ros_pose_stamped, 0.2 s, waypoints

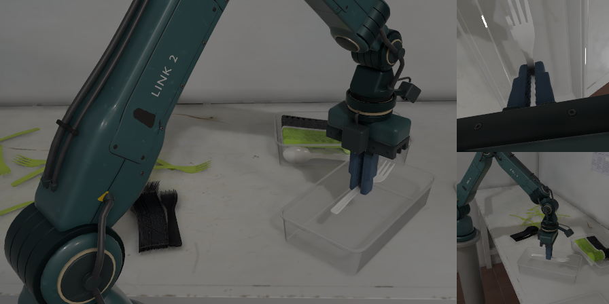R 320 -340 77, 0 0 -100, -64 -77 0, 8. Camera -372 -182 528, 87 6 -49, 5 -100 -4
pose: {position: {x: 0.3204, y: -0.3396, z: 0.0768}, orientation: {x: -0.940, y: 0.342, z: 0.000, w: 0.002}}
gripper: {position: 0.0078}

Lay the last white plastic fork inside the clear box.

pose: {position: {x: 0.3204, y: -0.3396, z: 0.0462}, orientation: {x: -0.940, y: 0.342, z: -0.001, w: 0.001}}
gripper: {position: 0.0000}
